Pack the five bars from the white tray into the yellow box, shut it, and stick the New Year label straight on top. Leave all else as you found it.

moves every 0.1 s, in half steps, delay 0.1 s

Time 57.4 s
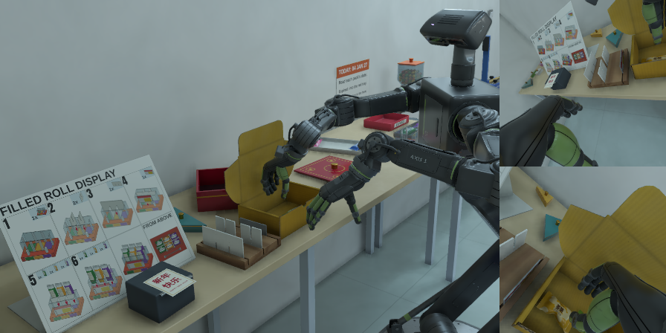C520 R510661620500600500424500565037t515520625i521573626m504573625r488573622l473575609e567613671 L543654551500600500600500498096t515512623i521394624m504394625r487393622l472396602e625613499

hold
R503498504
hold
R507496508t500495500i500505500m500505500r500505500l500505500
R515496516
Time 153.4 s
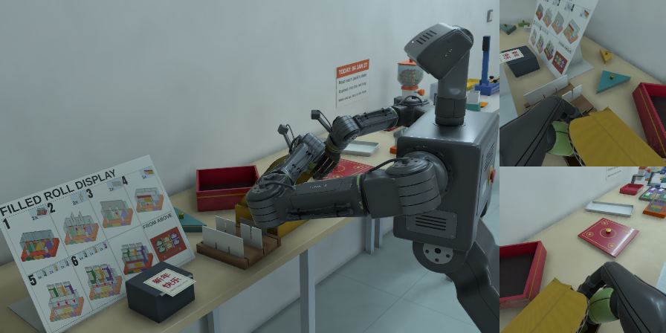C520 R539658650439579503531520593000t515539624i521555627m504554625r488547621l472549609e625615661 L503658609488579560587480544001t516460624i522441626m504446626r487452621l472450610e502628522

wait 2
Rt500513495i499487495m501497498
R498502495 L504500500t499492497i499507498m500504498
R500504496500496500500 L505504498502506501500t500499500i500501500m500501500
R503508495502496501500m500499499 L506508496501506503500t500502500i500498500m500498500r500498500l500498500
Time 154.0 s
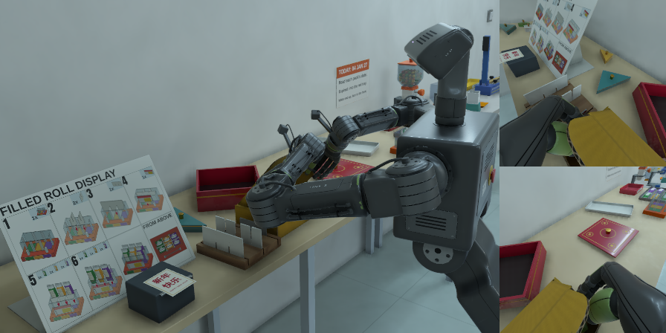C520 R539658650439579503531520593000t515539624i522555627m504553624r488547621l472549609e625615661 L503658609488579560588480543002t516460624i521441626m504446626r487452621l472450610e502628522

R505512494504494502500 L505510494503506504500t500504500i500497500m500496500r500496500l500496500
R506514492505494503500 L506512492502506505500t499508499i500493499m500489500r500488500l500491500
R508514493505494503500 L504512491504506506500t499520499i500480498m500479499r499479501l500475500
R508514493506494501500 L504512491504506506500t499529500i500471498m501475499r499468501l500472501
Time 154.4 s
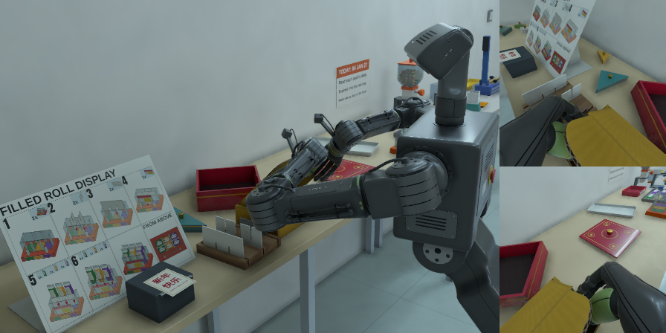C520 R540660649437577505528517595000t515539624i522555626m504553624r488547621l472549609e627617661 L504661607487578561590483540021t516469624i522431626m504435626r487441621l472439610e501630520

R510516494506494501500 L504512491503506508500t499527500i499469497m501475499r501474501l499472499
R509516495505494503500i498487495m500499500 L502510492501504507500i499488500m500484500l500484499
R508514497504496502500 L501506494502502505500t500510500i500500501r501490499l502493499
R506510496503498499500 L505502494501502503500i500506501l502497499
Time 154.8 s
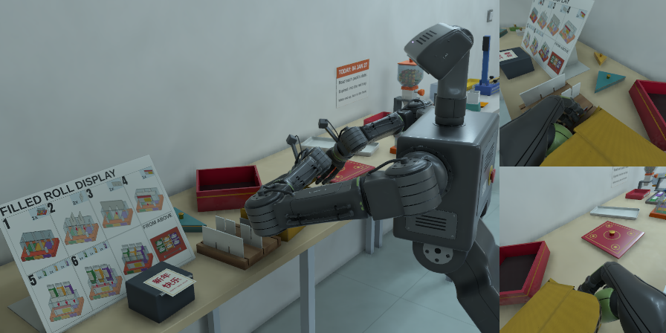C520 R541662649435576506524513596000t515539624i520554626m504553624r488547621l472549609e629618661 L505663606485576563592487537072t515496624i521407625m504411625r488414622l472411609e501631518

R504506497501498498500 L510498489501502503500t501503500l501497499
L516492481499504502500i500502500
L522486468498508504500t500499500e490486484
L515480456494516508500t500498500e483480467
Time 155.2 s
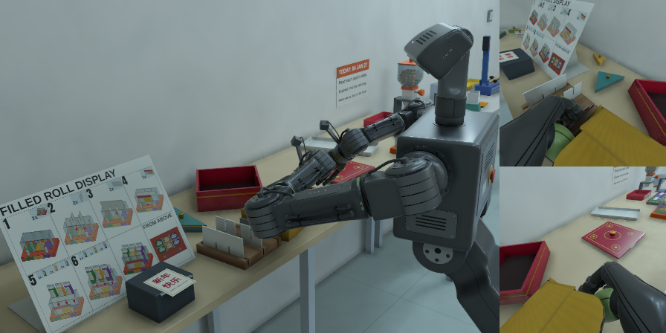C520 R541663649435576506524513596000t515539624i520554626m504553624r488547621l472549609e630618661 L508662603486576563594489533073t515498624i521411625m504410625r488410621l473409608e500631515

L491480445489528513500e473474436
L473474440484540515500t500498500e467460411
L473460449481554513500e471444404
L486440469479566512500e477430409
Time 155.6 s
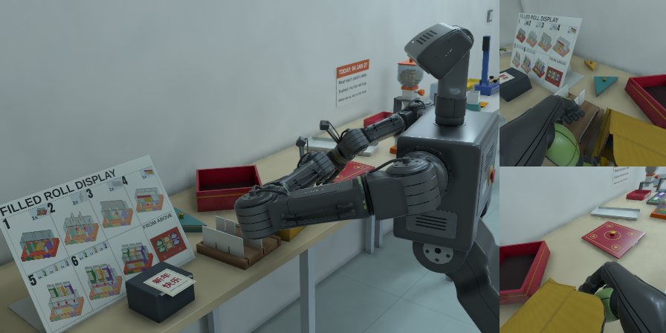C520 R541663649435576506524513596000t515539624i520554626m504553624r488547621l472549609e630618661 L505658593493581559599500512071t515496624i521411625m504410625r488410621l473408608e495625504

L507420490478576509500
L523408507477580507500
L534410517478576505500
L547424532480566506500
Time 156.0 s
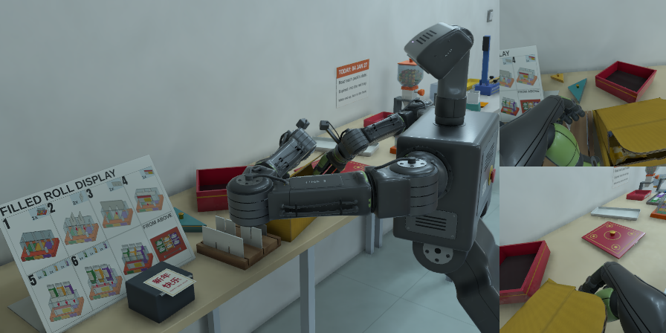C520 R541663649435576506524513596000t515539624i520554626m504553624r488547621l472549609e630618661 L508642591516590541590503457071t515496624i521411625m504410625r488410621l473408608e492610489

L566452556484544506500e505454571
L582478575488524507500e516462610
L588496585489510508500e528470627
Rt499514495m500500501 L580504578492502507500e535478617
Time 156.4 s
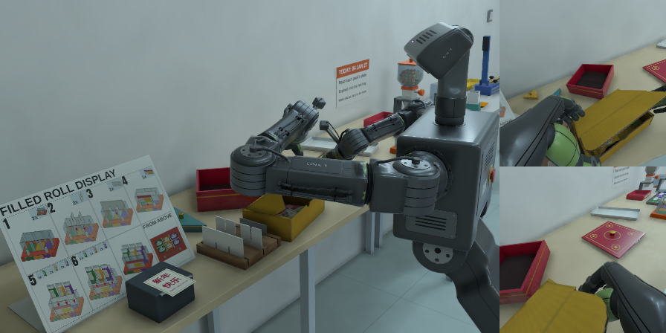C520 R541663649435576506524513596000t515539624i520553626m504553624r488547621l472549609e630618661 L523634603522595524574500433071t515496624i521411625m504410625r488410621l473408608e494599502

L558504555496500505500
L533502529496498503500
hold
L501498498502500501500
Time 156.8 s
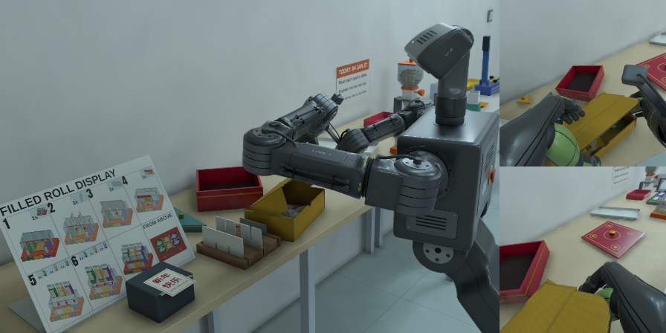C520 R542663649435576506524513596000t514539624i520553626m504554626r488547621l472549609e629618661 L533635614518596520575500433071t515496624i521411625m504410625r488410621l473408608e500596522

hold
Rm500498499
hold
hold
